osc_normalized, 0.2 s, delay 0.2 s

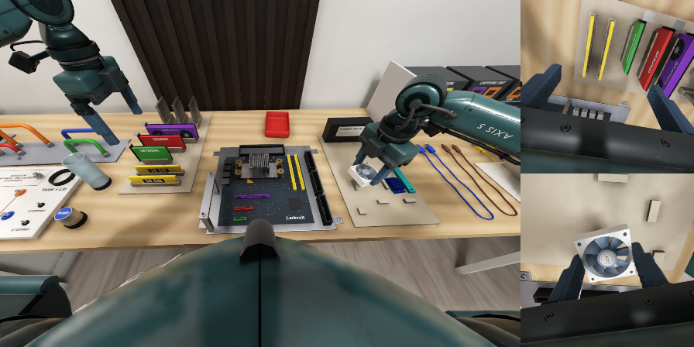R 413 -289 70, 0 -1 -100, -95 -32 0, 59. L 460 318 192, 0 0 -100, 100 3 0, 110. Base. Head 0 50. Camera 106 0 427, 64 0 -77, 0 -100 0

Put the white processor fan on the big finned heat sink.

[0.034, 0.195, 0.038, 0.004, 0.000, 0.216, 0.12, 0.000, 0.000, 0.000, 0.000, 0.000, 0.000, -1.00, 0.000, 0.000, 0.000, 0.000, 0.000]
